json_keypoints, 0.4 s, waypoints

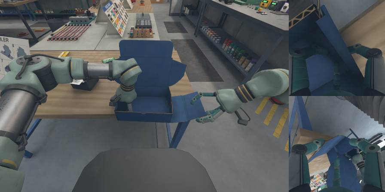R 408 -235 81, 11 63 -77, -18 77 61, 73, tips 0 -45 147, 39 22 147, -39 22 147. L 492 102 6, 4 19 -98, 6 98 20, 48, tips 0 32 135, 28 -17 132, -27 -16 133. Base. Head 0 46. Camera 103 -1 494, 69 0 -72, 0 -100 0
{"right": {"points": [394.9, -310.4, 172.9, 416.1, -270.7, 52.3, 399.6, -198.6, 109.3], "thumb": [0.0, -45.0, 146.8], "index": [38.9, 22.1, 146.5], "middle": [-38.7, 21.8, 146.9]}, "left": {"points": [486.6, 79.1, 123.8, 493.5, 135.7, 12.8, 489.6, 69.0, -0.5], "thumb": [0.0, 32.2, 135.0], "index": [27.5, -16.9, 132.0], "middle": [-27.5, -15.9, 132.9]}, "base": [0.0, 0.0, 0.000], "head": [0.001, 0.803]}

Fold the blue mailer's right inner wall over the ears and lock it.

{"right": {"points": [409.0, -291.2, 221.4, 447.2, -224.9, 118.1, 424.1, -168.0, 187.6], "thumb": [0.0, -44.4, 146.8], "index": [39.1, 22.6, 146.5], "middle": [-38.6, 21.7, 147.0]}, "left": {"points": [485.5, 76.8, 114.4, 493.4, 141.3, 5.5, 489.0, 61.3, -11.4], "thumb": [0.0, 31.7, 134.3], "index": [39.5, -35.4, 140.0], "middle": [-27.0, -16.1, 132.8]}}
